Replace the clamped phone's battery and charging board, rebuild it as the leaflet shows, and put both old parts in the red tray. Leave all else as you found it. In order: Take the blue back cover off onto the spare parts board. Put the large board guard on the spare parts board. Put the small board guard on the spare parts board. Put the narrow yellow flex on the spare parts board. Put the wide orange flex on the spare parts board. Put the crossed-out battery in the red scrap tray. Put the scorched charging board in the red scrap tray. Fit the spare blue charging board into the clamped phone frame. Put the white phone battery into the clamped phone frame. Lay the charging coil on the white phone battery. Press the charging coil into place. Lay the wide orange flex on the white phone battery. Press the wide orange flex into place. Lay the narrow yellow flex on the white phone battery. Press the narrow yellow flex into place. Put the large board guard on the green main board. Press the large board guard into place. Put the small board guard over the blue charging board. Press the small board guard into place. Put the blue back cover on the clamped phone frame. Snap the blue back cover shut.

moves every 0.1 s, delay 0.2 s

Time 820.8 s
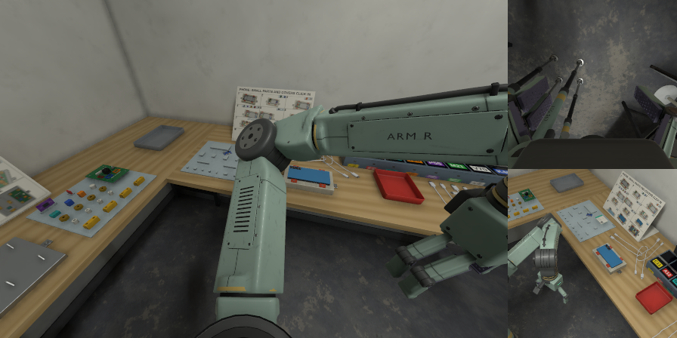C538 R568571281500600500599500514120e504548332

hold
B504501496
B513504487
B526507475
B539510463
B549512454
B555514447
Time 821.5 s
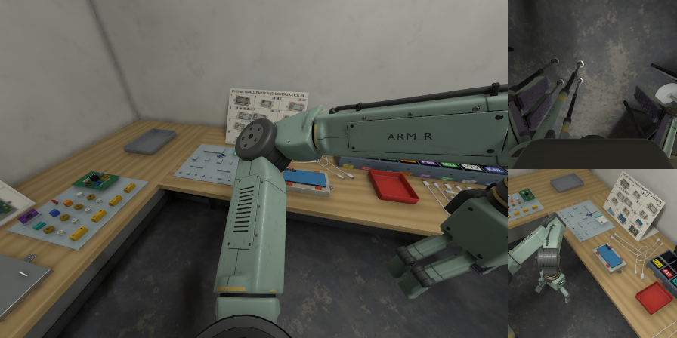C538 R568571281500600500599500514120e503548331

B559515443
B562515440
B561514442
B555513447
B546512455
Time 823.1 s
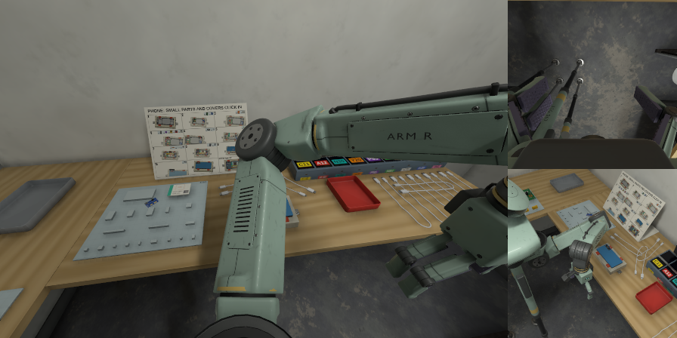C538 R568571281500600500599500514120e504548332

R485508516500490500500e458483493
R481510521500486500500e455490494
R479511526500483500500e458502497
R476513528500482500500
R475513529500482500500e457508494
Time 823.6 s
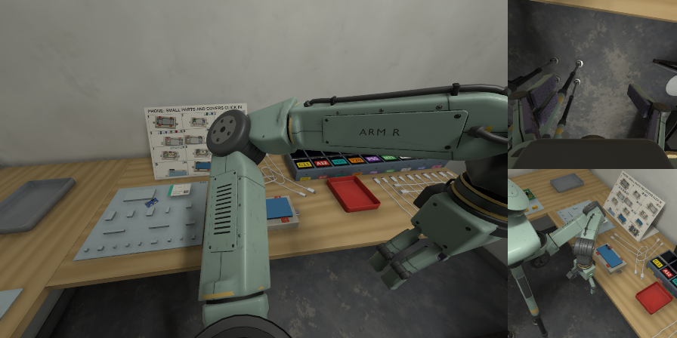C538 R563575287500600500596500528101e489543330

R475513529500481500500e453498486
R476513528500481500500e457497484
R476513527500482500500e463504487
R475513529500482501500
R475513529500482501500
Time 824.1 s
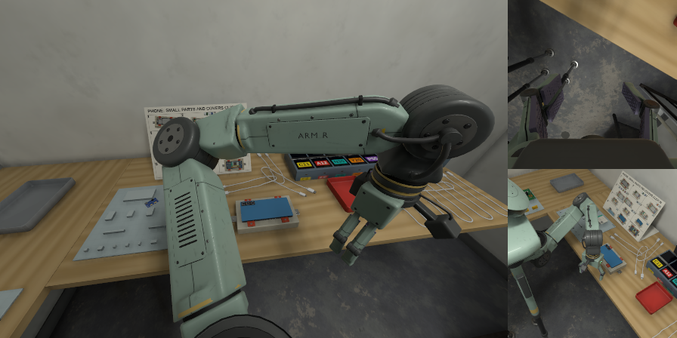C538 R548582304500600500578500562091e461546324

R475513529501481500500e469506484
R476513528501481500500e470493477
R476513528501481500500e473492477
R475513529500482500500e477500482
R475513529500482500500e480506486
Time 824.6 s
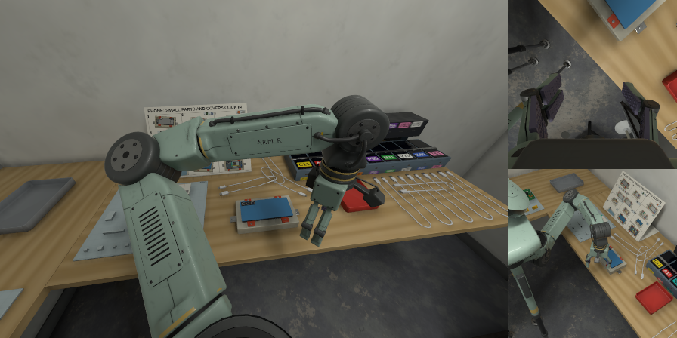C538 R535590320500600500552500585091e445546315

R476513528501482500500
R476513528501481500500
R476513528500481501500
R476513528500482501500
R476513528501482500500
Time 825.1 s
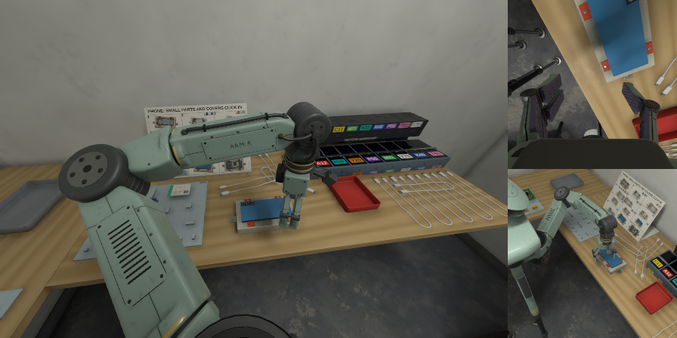C538 R523596334501600500523500597091e436550309

R478512525501484500500
R482512521501486500500
R487514516501490500500
R491516510500494501500
R496516505
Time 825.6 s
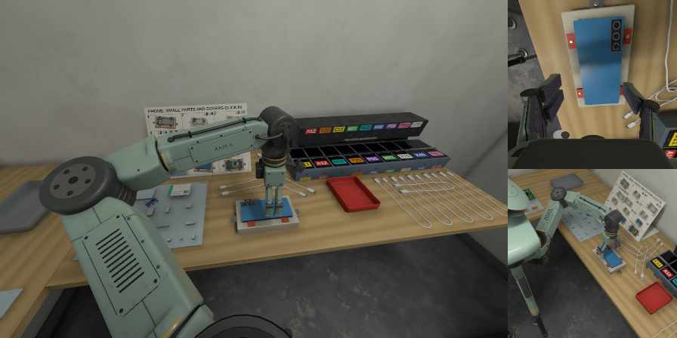C538 R511603347500600500492500600091e431553305

R500513501e498502499
R501508499501500500500
hold
hold
hold
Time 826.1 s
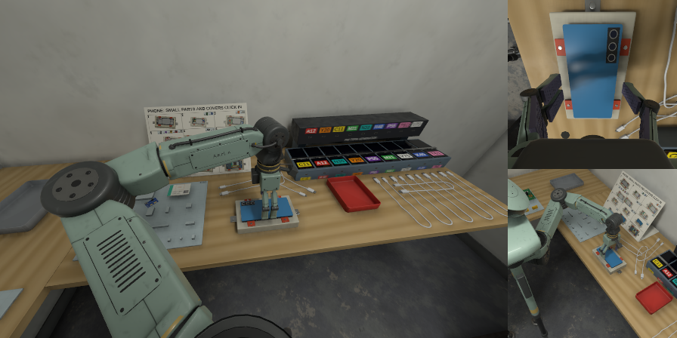C538 R509610350500600500487500599091e431555305

hold
R499505500
R499510501499499499500
R500511501
R500509500500500500500
R500506500
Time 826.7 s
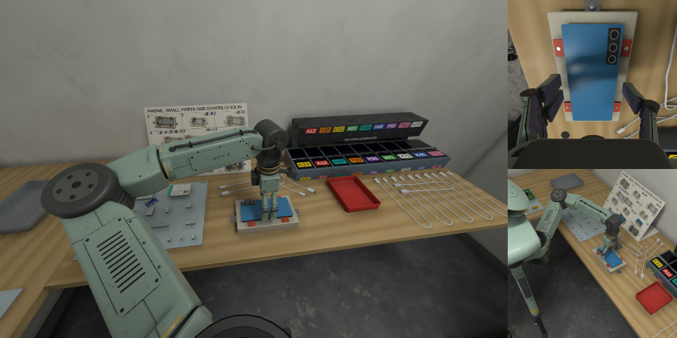C538 R508612350500600500486500599091e430556305

R500504500
hold
hold
R500500500500500500481
hold
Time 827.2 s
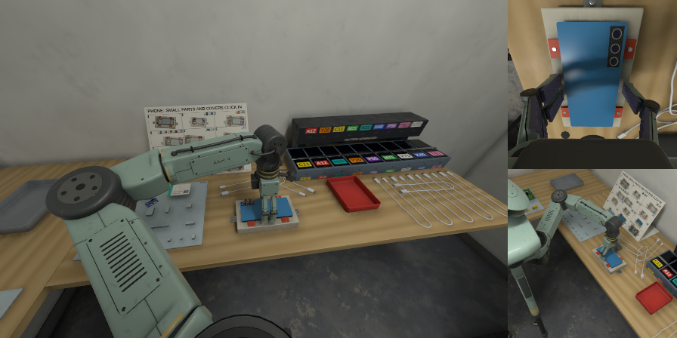C538 R508615350500600500486500599091e430558305

hold
hold
hold
hold
R500500500500500500491
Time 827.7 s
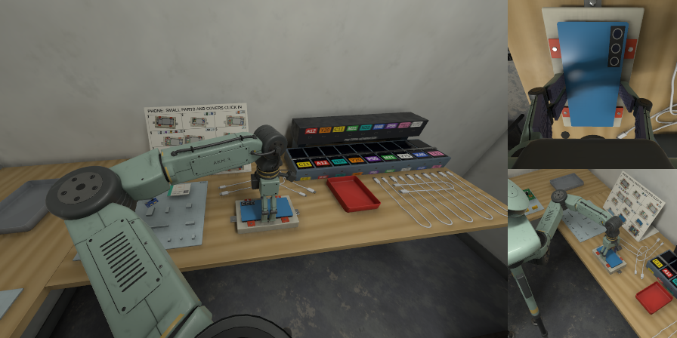C538 R508615350500600500486501599079e430558305

hold
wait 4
R500498500
R500496500
R500493500
R500492500
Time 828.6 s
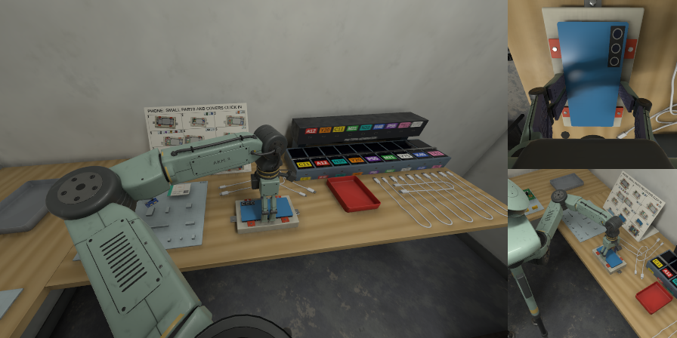C538 R508615350500600499486501599079e430558305

R500492501
R500491500
R500493500
hold
hold
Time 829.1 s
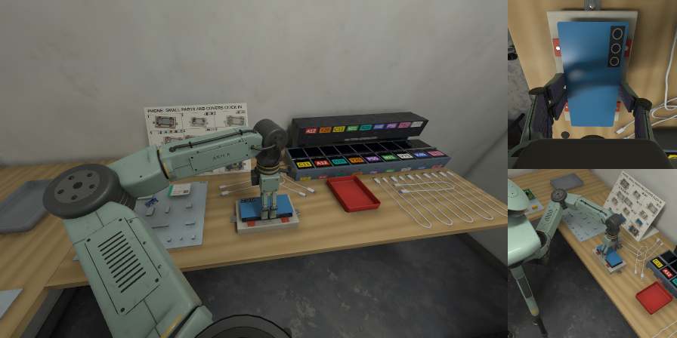C538 R508611350500600500486501599079e430556305

hold
R500493500
R498486500
R492484500500503500500
R484488501500506500500
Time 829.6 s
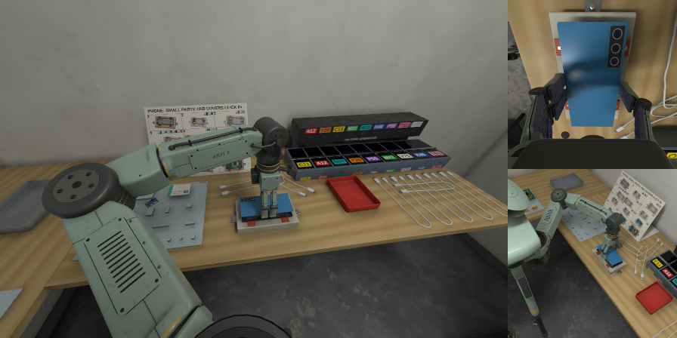C538 R508609350500600499486501599079e430556305

R474491502500509500500e487501484
R464493503500512500500e483504479
R455493503500515500500e480508475
R450493504500517500500e480508473
R448493504500518500500e483496468
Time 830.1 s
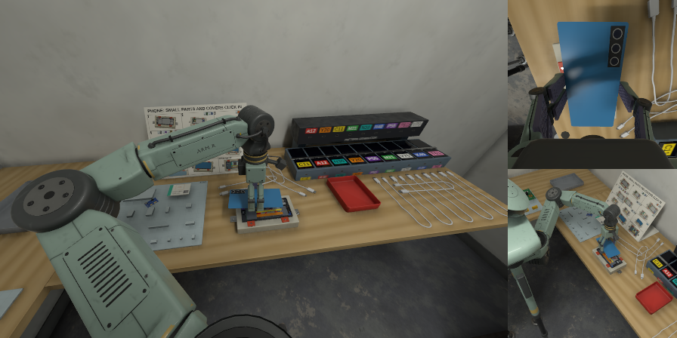C538 R497603351500600500500500600079e425555298

R448494503500519501500e486495470
R448495503500519501500e488500474
R448497504500518501500e490495473
R447498504500518501500e492494475
R448499504500519501500e492503481
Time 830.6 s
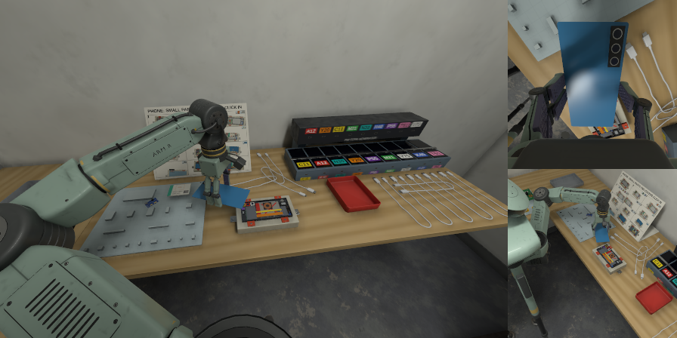C538 R470600353501600500533500594079e416557282

R448501504500519500500e493507484
R446502504500519500500e496497483
R447502504500518501500e497496486
R447503504501518501500e497501491
R448506504501519501500
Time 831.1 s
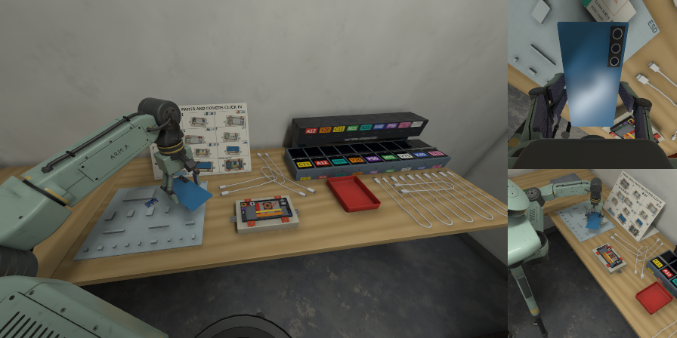C538 R441600355501600499563500577079e412556271

R448507504500519501500
R448507504500519501500
R448508505500518501500e499508503
R448510505500518501500e501504505
R449511505501518501500e501505508
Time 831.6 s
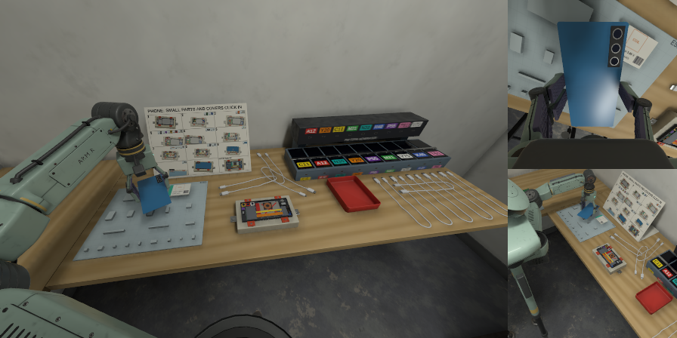C538 R413602357501600499586500551079e410561269

R451511504501517501500e501507511
R457511504500516501500e503506513
R467514503500512501500
R478518503501508501500
R489521503501504502500
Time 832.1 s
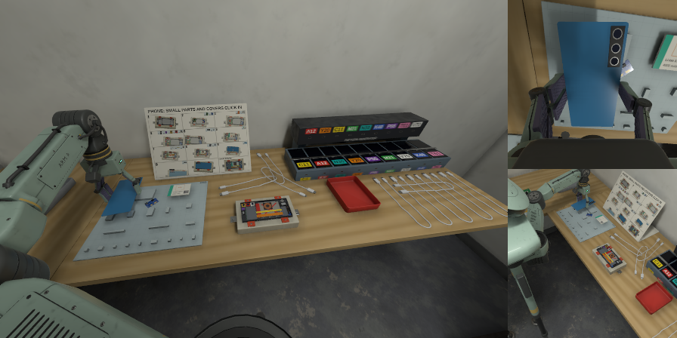C538 R386608359501600499598499521079e411564274

R496523502500502501500
R500520501
R501515500
R500509500
R500505500
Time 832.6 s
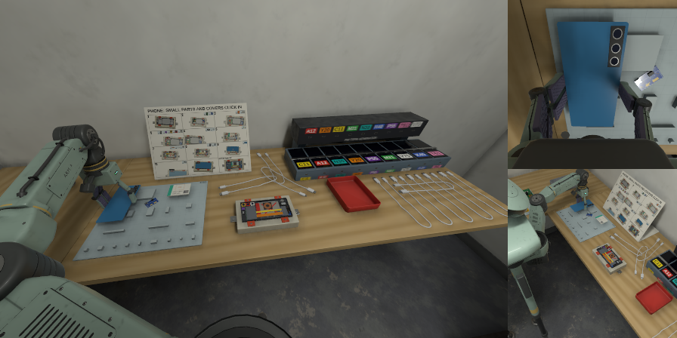C538 R380619359500600499599500513079e411571275

R500502500
R500502500
hold
R500502500500500500510
R500502500500500500507
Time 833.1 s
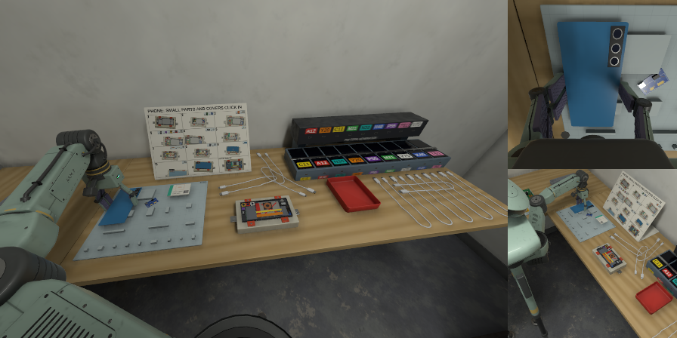C538 R380621359500600500599500514079e410572275

hold
hold
hold
hold
R501492500e501491500
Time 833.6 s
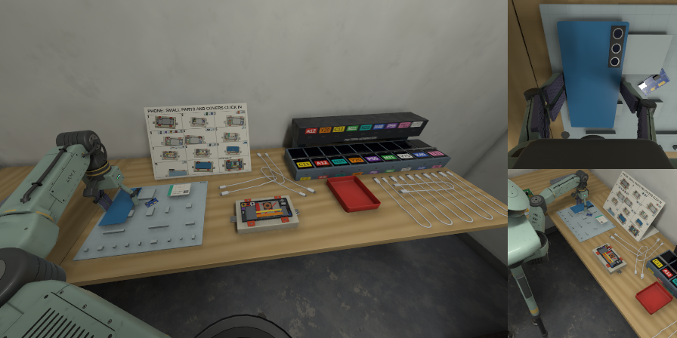C538 R380622359500600500599500514086e410572275

R501483500e501487503
R501473500
R505470500
R517476498
R530483497501500501460
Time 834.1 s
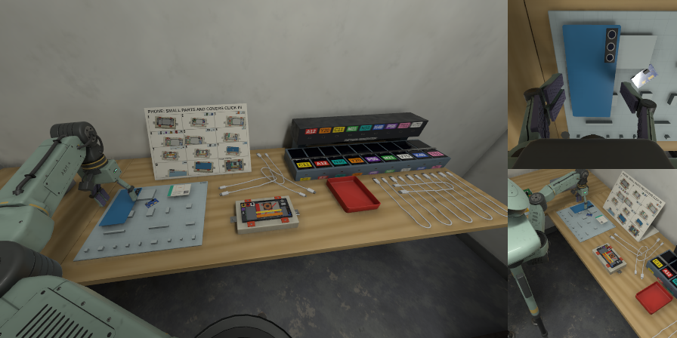C538 R380614359500600500599500514086e411568276

R540488496501500501460e497492482
R547489496501500500460
R549491496501500500460
R550492496501500500465e498497490
R551493496501500499500e499496493
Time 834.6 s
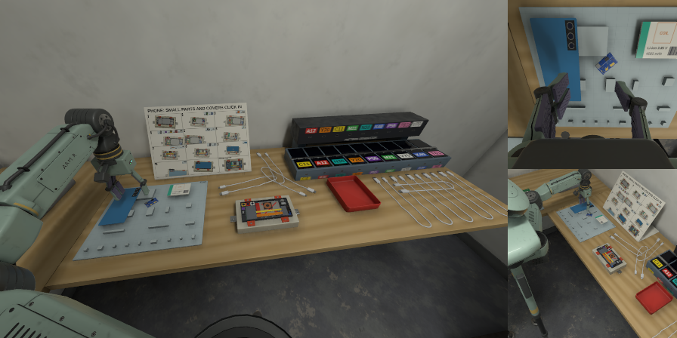C538 R400605358498600502599501514067e410563269

R552493495501500499500e500495495
R551495495501500499500e501495499
R551496496501500500500e502495503
R551497496501500500500e502496505
R552498496501500499500e503496509
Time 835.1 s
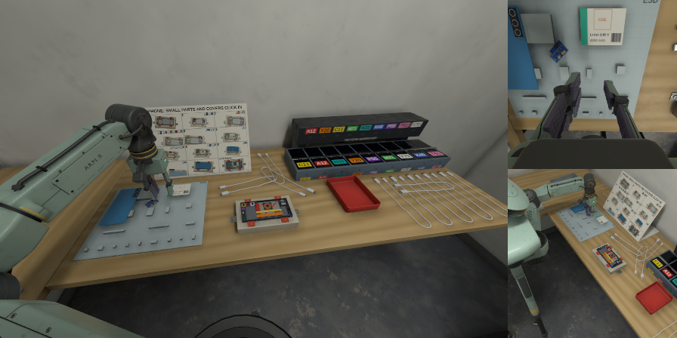C538 R427602355497600505599502514036e410561266

R552499496501500499500e504494511
R550500496501500500500e504495512
R552501496502500500500e506495516
R552502496e507494518
R551503495501500499500e509493521
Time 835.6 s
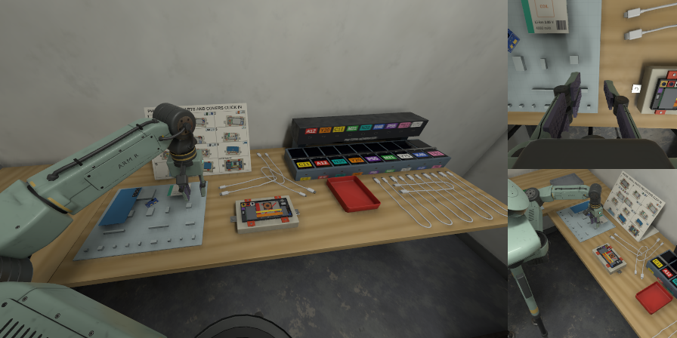C538 R454601353496600508599503514036e412557271

R550504495501500500500e510493523
R550506496502500500500e512494525
R549506496e514494527
R542506496e514493524
R536507497501501500500
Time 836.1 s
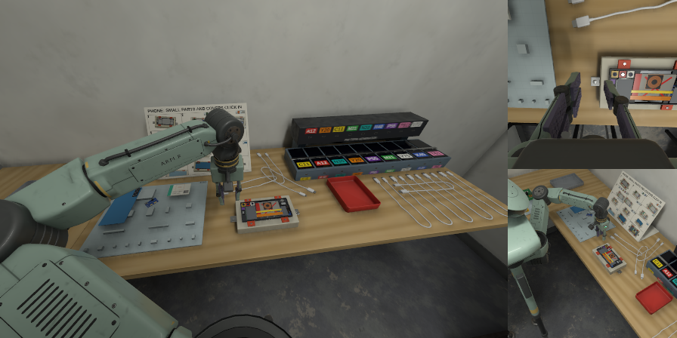C538 R482603351496599511599503514036e417553283

R525511498
R515514499
R506515500
R502513500
hold
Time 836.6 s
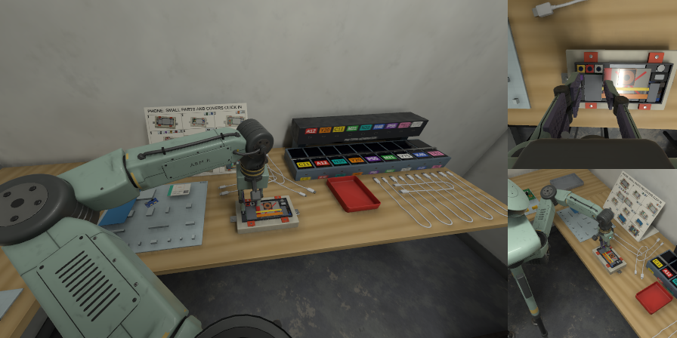C538 R496609349495599512599503514036e423552293

R499502500
hold
hold
R500500500
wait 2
R500503500
R500505500500499500500
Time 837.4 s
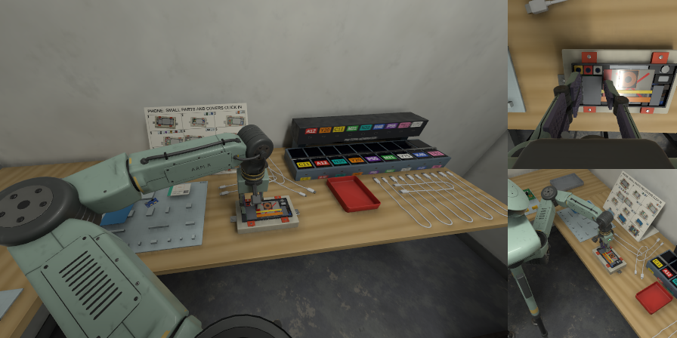C538 R496612349496599512599503513036e423554294

R501506500
R501504500
R500503500
hold
R499501500500500500490
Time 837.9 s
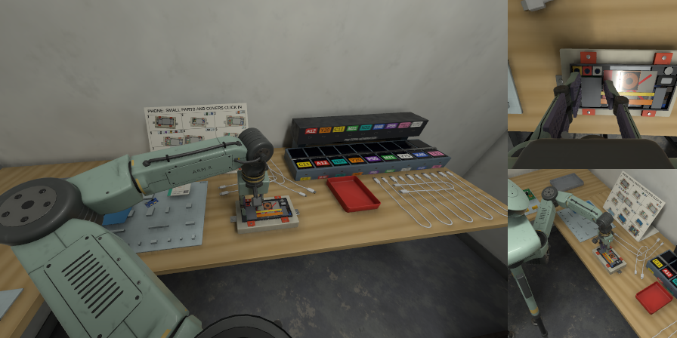C538 R496614349496599512599503514036e423555294

hold
hold
R500501500
hold
hold
hold
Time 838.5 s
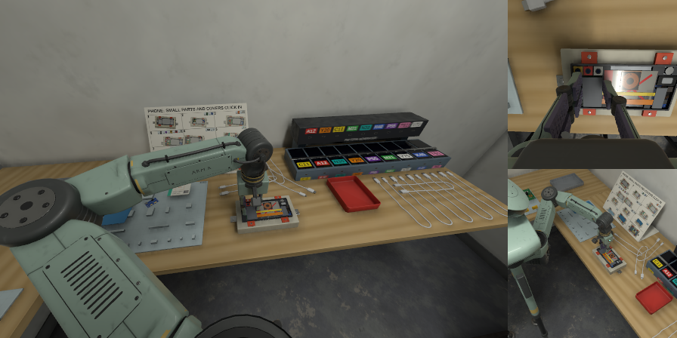C538 R496614349496599512599503514031e422555294

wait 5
R500499500
R500497500
R500495500
R500495500
R500493500
R500492500
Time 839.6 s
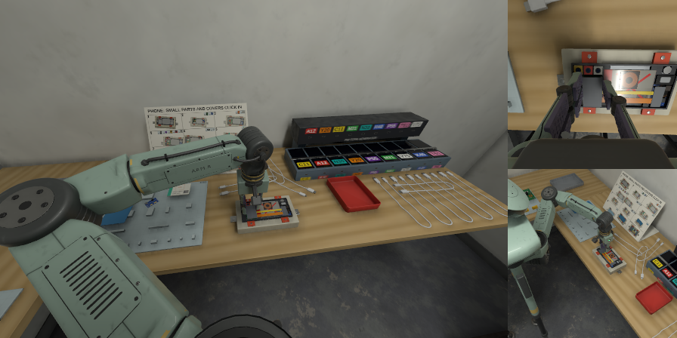C538 R496612349496599512599503514031e422554294

R500494500
hold
hold
hold
R500493500e500494497
R498487501e500492496
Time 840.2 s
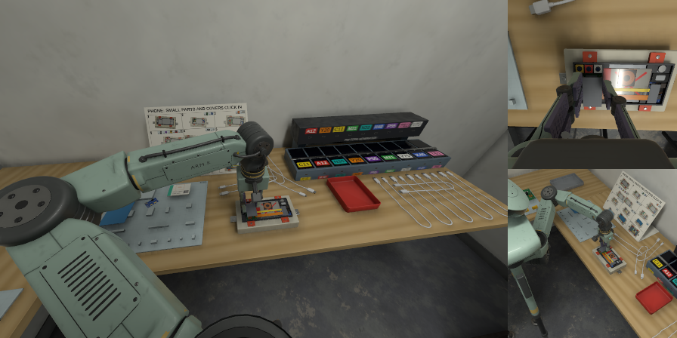C538 R496610349496599512599503514031e423553293

R493487503e498494494
R486492506
R477498510
R469502513
R461504518
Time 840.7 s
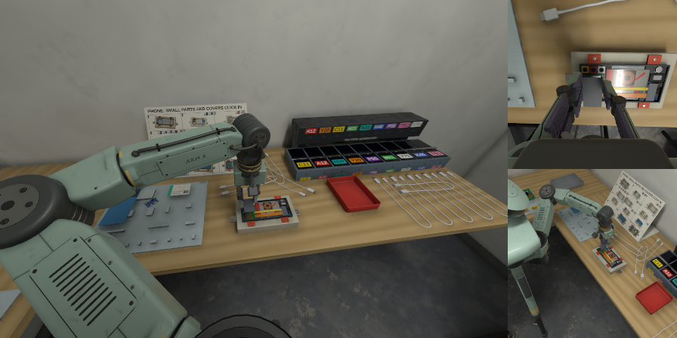C538 R492605351496599512599502514031e421552290

R455505521e489510485
R451506522e490509485
R452505521e492509488
R452505521e494508491
R454505521e495509494
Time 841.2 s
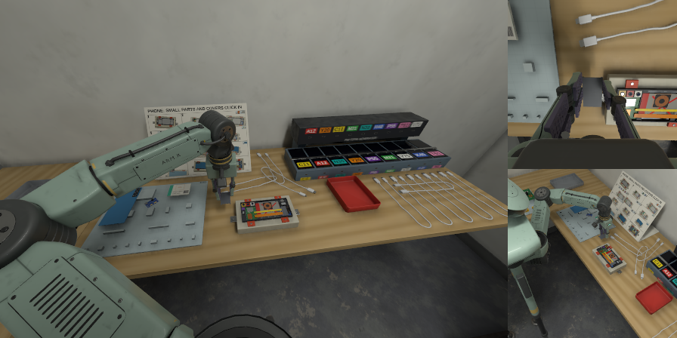C538 R469607361496599511599502514031e416558283

R462507517e496509496
R470511513e498507499
R483517508e498508499
R493520504e498510500
R498520501e498510500
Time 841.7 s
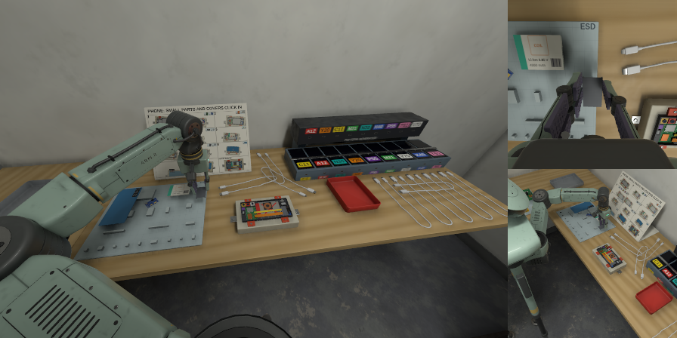C538 R448612370496599511599502514031e414562281

R500515500e498506498
R501510500
R500505500
R500503500
hold
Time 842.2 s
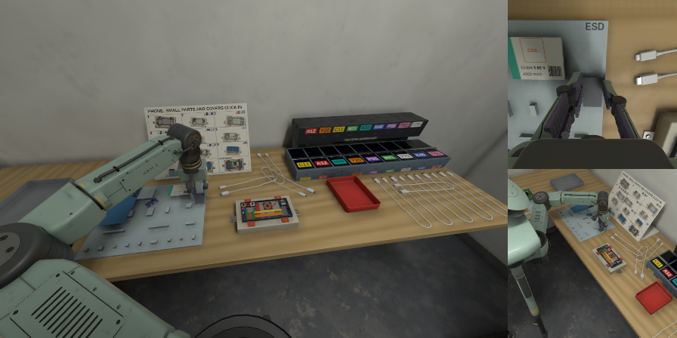C538 R447620371496599512599503514031e413566281

hold
R500500500500500500510
R500500500500500500507
hold
hold
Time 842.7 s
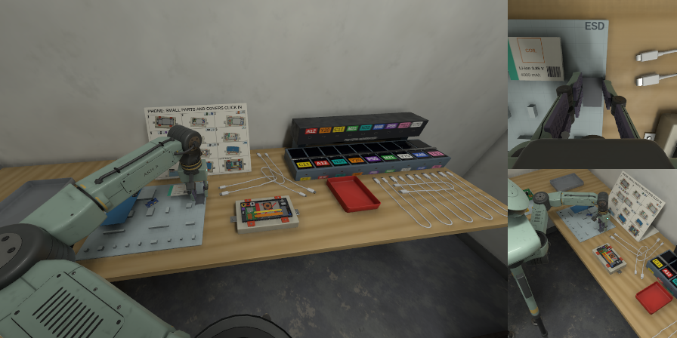C538 R447620371496599512599503514032e413566281

hold
hold
R500492500
R501483500
R504475499
R509474498501500499482
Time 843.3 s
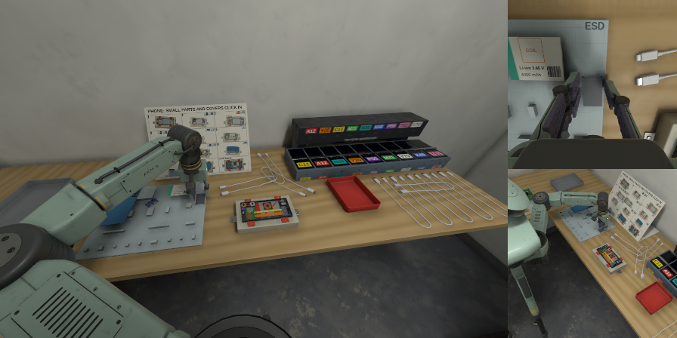C538 R447619371496599512599503514038e413566281

R521481497e504489504
R534491495501500500500e505489506
R546496493502501500500e506493510
R550497492502500499500e507494512
R551496492502500499500e509494516
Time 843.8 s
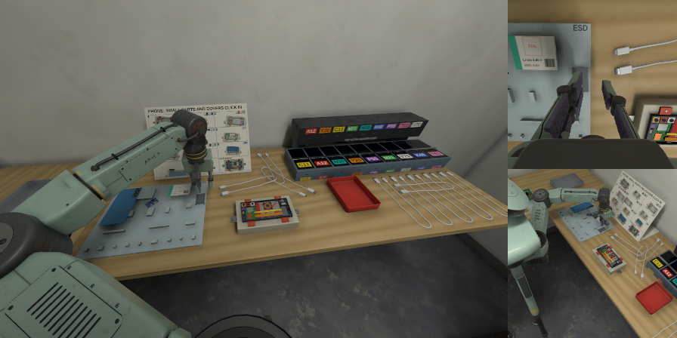C538 R456609369496599513599502514026e415560283

R552497491502500499500e511493518
R553497491503500498500e513494520
R552497491e514494521
R552496491502501499500e518491524
R553497492502501499500e521489525
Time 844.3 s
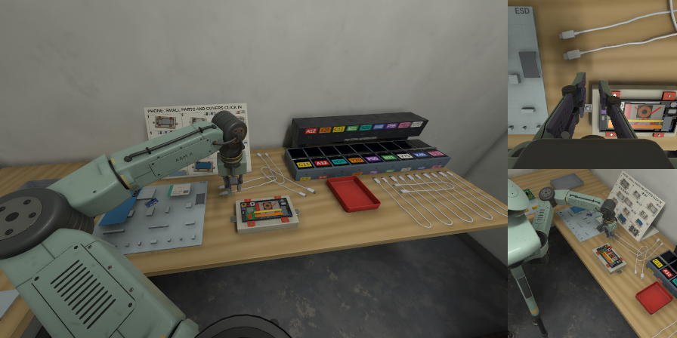C538 R487607364498598519599500514020e422555294

R553497492503500498500
R550497492
R545497492502500499500
R539499493502500499500e523492519
R529505495e517495514
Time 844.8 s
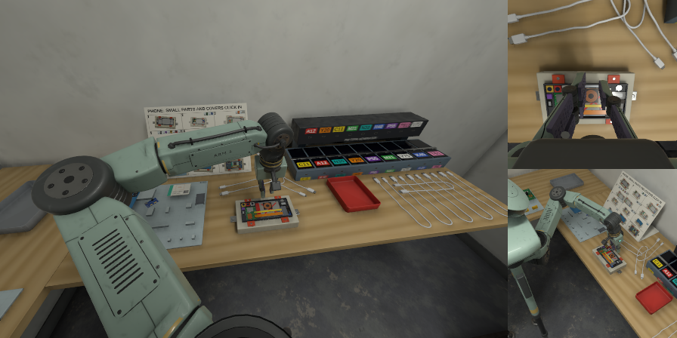C538 R512605360499597522599498514020e433551306

R518511497501501499500
R509514499
R502513500
R500508500
hold
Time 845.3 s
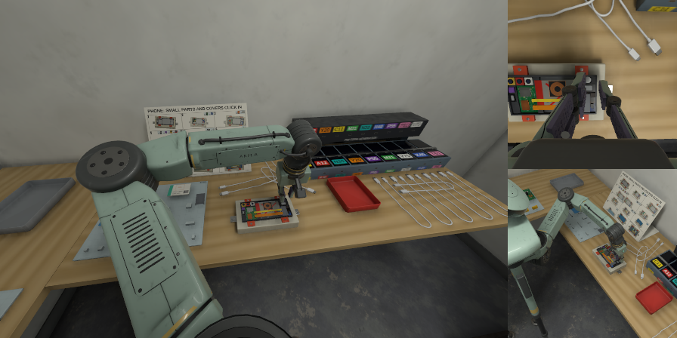C538 R526609358500597525599497513020e441550313

hold
hold
hold
R500502500
R500505501500499500500
R500506501
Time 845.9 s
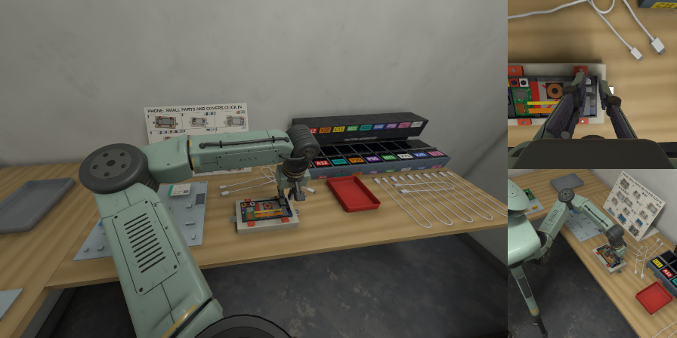C538 R526611358500597525599496513020e440551313

R500504499
R500502496
R501502494
R501500495
R500498496499500500500
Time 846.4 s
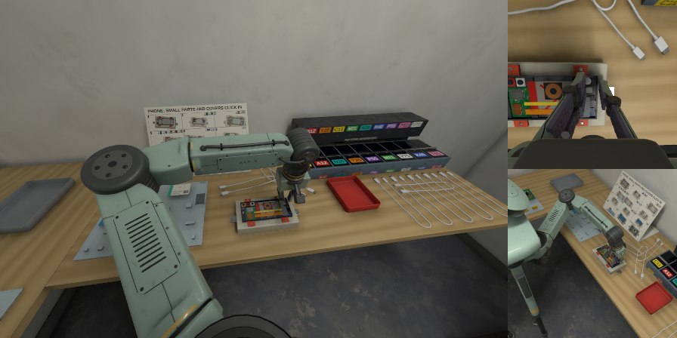C538 R526613357500597525599496514020e440552314

R498497496
R496498497
R497500500
R498500503
R499497503
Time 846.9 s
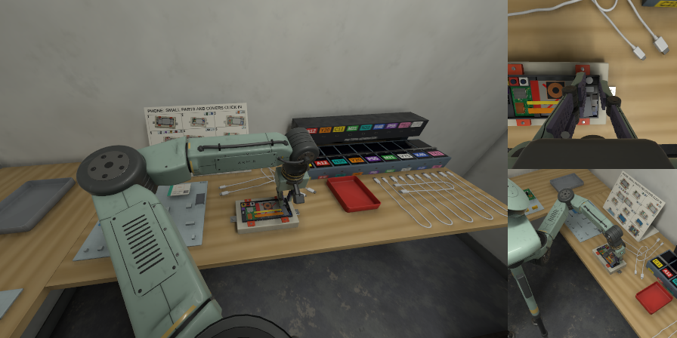C538 R525612357500597526599496514020e439552313

R500496501
R500497498498499500500
R499499496495498499500e502498500
R499500493491496499500
R499501490489494499500
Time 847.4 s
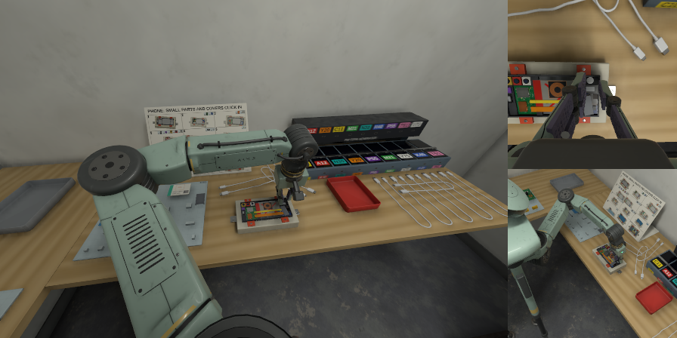C538 R525611357500598521599496516020e440552313

R499502489487493498500
R499502488486493498500
R498502489487494499500
R499501491489495499500
R499501494492496499500
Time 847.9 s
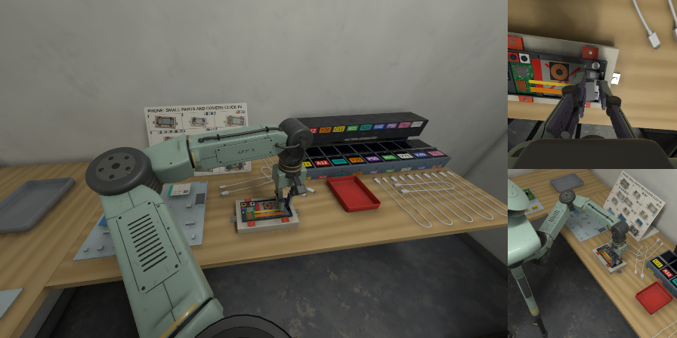C538 R524611352502600500596498527020e441554314

R499501496495498499500
R500501498498499500500
hold
hold
hold
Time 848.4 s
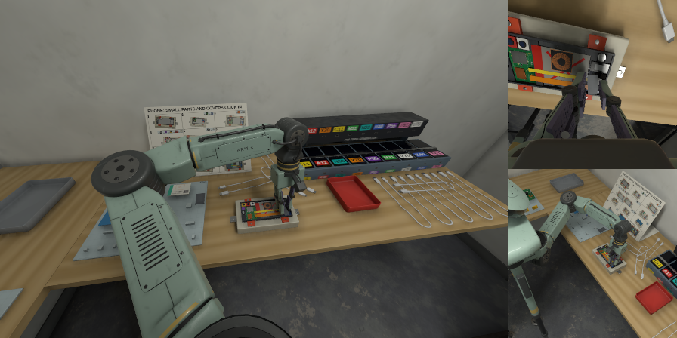C538 R524612349503599490595500532020e441556315

hold
R500502499
R500504499
R500505500500499499500
R500504500
R500502500500500500500
hold
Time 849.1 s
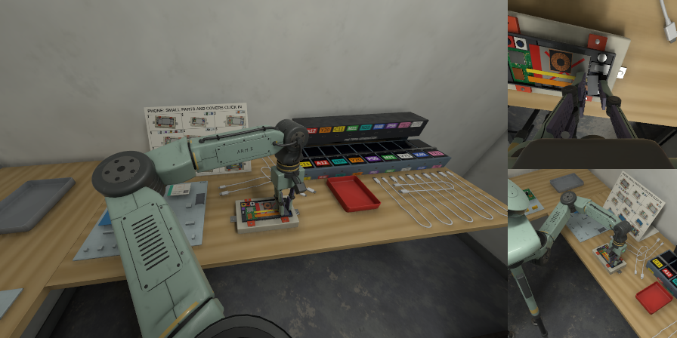C538 R524613349504599490595500532020e441557316

hold
R499501500500500500493
Re500497499
R500501500
hold
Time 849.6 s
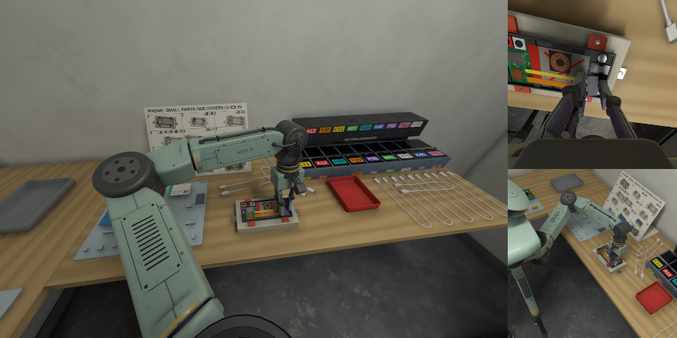C538 R524613349504599490595500532019e441557316

hold
R500501500500500500496
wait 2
R499499500
R499496500
R500492500
R500490500
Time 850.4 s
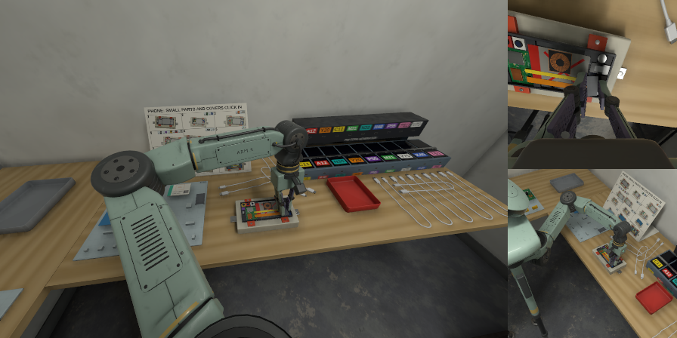C538 R524613349504599490595500532016e440556315

R500493500
R500498500
hold
hold
R500493500
R499486500
